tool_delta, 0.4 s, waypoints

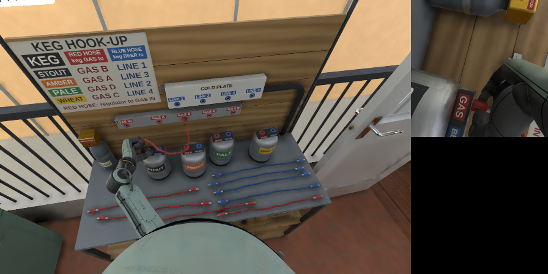R -270 738 544, 56 45 70, -76 -5 64, 5, tips 21 39 128, 24 72 130, 8 54 76, -14 51 67. Base. Camera 953, 0 78 63, 100 0 0

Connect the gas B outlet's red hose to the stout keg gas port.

R498500500500500500509t500492501i499508500m500499505r500498505 B500500500
